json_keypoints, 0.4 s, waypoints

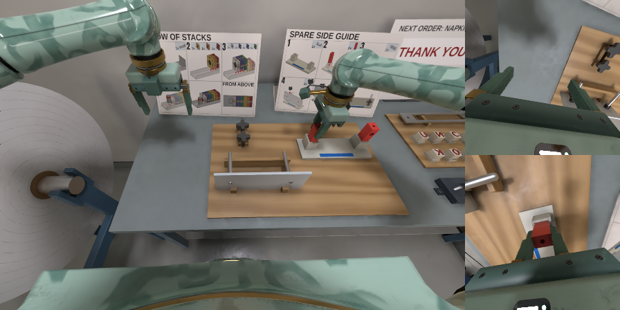R 511 -296 961, 0 0 -100, 100 -2 0, 32. L 517 167 1058, -1 1 -100, -1 -100 -1, 110. Base. Camera 130 -2 1384, 57 -2 -82, -3 -100 0
{"right": {"points": [510.9, -295.8, 1080.7, 484.8, -295.4, 960.7, 536.7, -296.2, 960.7]}, "left": {"points": [517.6, 165.9, 1178.1, 516.5, 102.2, 1057.3, 517.2, 232.2, 1058.8]}, "base": [0.0, 0.0, 0.000]}

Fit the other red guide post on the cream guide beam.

{"right": {"points": [510.5, -295.8, 1079.1, 469.5, -295.1, 959.2, 551.1, -296.4, 959.1]}, "left": {"points": [517.6, 166.0, 1178.0, 516.5, 102.3, 1057.3, 517.2, 232.3, 1058.8]}}
